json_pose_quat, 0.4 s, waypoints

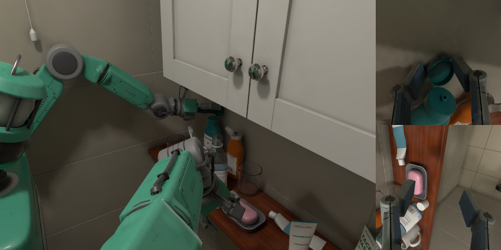R 477 -245 1301, 50 5 -87, -87 4 -49, 62. L 747 184 1353, 95 -29 -13, -16 -80 58, 39. Camera 170 -621 1764, 44 78 -44, 87 -49 0
{"right": {"position": [0.477, -0.245, 1.301], "rotation": [0.203, -0.673, 0.693, -0.160], "gripper": 0.062}, "left": {"position": [0.747, 0.184, 1.353], "rotation": [0.291, 0.742, 0.123, 0.591], "gripper": 0.039}}

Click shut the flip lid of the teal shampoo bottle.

{"right": {"position": [0.478, -0.243, 1.301]}, "left": {"position": [0.745, 0.185, 1.367], "rotation": [0.296, 0.741, 0.123, 0.590], "gripper": 0.038}}
